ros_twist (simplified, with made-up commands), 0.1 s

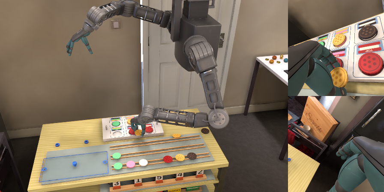R 637 -9 488, 0 0 -100, 100 0 0, 96, tips 15 -12 123, 21 106 124, 4 106 125, -13 107 122. L 347 198 54, 0 1 -100, -50 87 1, 45, tips 15 -16 124, 24 -76 125, 6 -77 125, -10 -41 61. Base. Camera 512 1425 1095, -13 -83 -54, -99 16 -1

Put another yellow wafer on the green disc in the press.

right_twist: {linear: {x: 0.000, y: 0.000, z: 0.000}, angular: {x: 0.00, y: 0.00, z: 0.00}}
right_gripper: {position: 0.096}
right_thumb: {thumb_x: 0.000, thumb_y: 0.000, thumb_z: 0.000}
right_index: {index_x: 0.000, index_y: 0.000, index_z: 0.000}
right_middle: {middle_x: 0.000, middle_y: 0.000, middle_z: 0.000}
right_ring: {ring_x: 0.000, ring_y: 0.000, ring_z: 0.000}
left_twist: {linear: {x: 0.159, y: -0.178, z: 0.004}, angular: {x: 0.00, y: 0.00, z: 0.00}}
left_gripper: {position: 0.030}
left_thumb: {thumb_x: 0.000, thumb_y: 0.000, thumb_z: 0.000}
left_index: {index_x: 0.000, index_y: 0.000, index_z: 0.000}
left_middle: {middle_x: 0.000, middle_y: 0.000, middle_z: 0.000}
left_ring: {ring_x: 0.000, ring_y: 0.000, ring_z: 0.000}
cmd_vel: {linear: {x: 0.000, y: 0.000}, angular: {z: 0.00}}
